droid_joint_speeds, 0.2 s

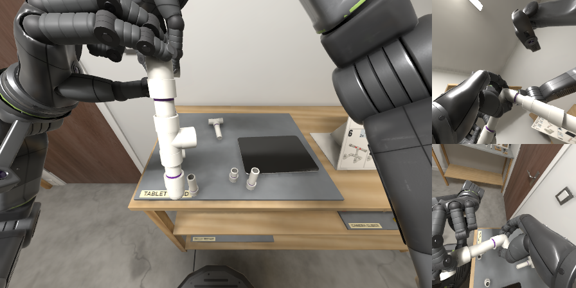R joints 124 3 -59 62 110 -98 17, 431 90 333, -32 0 -95, 44 88 -16, 26, tips 13 28 123, 24 69 126, 6 70 126, -10 43 56, -22 41 51. L joints 63 45 -16 131 135 -29 -48, 337 62 357, 23 -96 -17, 32 24 -92, 23, tips 18 -30 124, 25 -71 126, 6 -65 124, -10 -43 56, -22 -42 51. Torso joints 176. Base. Head 0 35. Camera 169 2 409, 71 0 -71, 0 -100 0

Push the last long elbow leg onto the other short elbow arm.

[0.00, -0.04, -0.01, -0.10, -0.03, 0.00, -0.08, 0.88, 0.000, 0.000, 0.000, 0.000, 0.000, 0.000, 0.000, 0.000, 0.000, 0.000, 0.000, 0.000, 0.000, 0.000, 0.000, 0.04, 0.05, -0.03, 0.08, -0.03, 0.09, 0.08, 0.92, -0.002, -0.008, -0.004, -0.001, 0.008, -0.003, 0.000, 0.000, 0.000, 0.000, 0.000, 0.000, 0.000, 0.000, 0.000, 0.000, 0.000, 0.000, 0.00, 0.00, 0.00]
